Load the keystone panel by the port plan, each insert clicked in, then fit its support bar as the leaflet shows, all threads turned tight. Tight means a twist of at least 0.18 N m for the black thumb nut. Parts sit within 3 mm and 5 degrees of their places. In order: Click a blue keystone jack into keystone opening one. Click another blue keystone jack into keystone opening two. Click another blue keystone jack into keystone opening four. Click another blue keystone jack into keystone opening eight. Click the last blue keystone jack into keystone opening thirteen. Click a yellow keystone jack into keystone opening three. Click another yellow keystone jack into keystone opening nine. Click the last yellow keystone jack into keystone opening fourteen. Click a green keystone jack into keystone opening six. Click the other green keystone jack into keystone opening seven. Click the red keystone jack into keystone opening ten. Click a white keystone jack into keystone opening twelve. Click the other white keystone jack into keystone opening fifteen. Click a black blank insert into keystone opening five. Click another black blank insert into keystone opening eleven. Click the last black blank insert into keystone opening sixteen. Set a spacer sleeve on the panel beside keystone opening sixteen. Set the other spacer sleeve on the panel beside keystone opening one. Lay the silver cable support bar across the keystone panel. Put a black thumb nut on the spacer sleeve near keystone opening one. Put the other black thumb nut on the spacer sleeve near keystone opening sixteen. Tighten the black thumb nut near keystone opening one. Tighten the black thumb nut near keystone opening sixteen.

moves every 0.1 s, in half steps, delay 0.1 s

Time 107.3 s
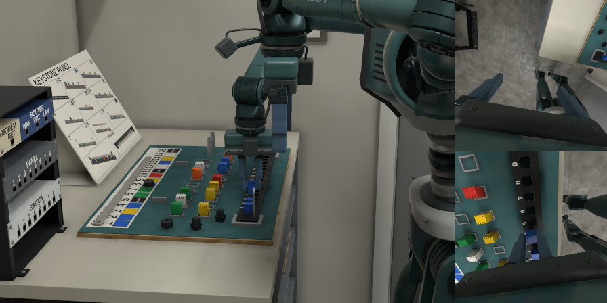C517 R509643631499600500599501488021e539557693 L517583520500600500514500599110e560528458

R500500500
hold
R500500500
R498506501501502502500
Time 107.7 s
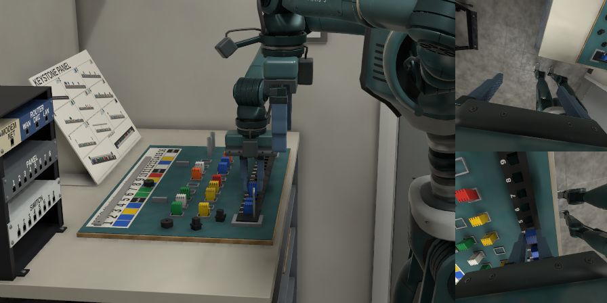C517 R509643631500600499599500486021e539557693 L517583520500600500514500599110e560528458

R498514501501502504500
R499518503
R501522502
R500528500
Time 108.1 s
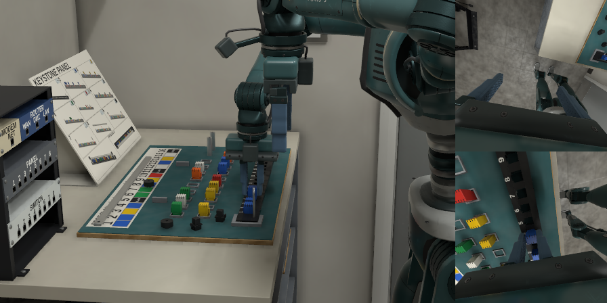C517 R509647631498600500599502486021e538559693 L517583520500600500514500599110e560528458

R500530500e494508494
R500526500
R500522500
R500512500
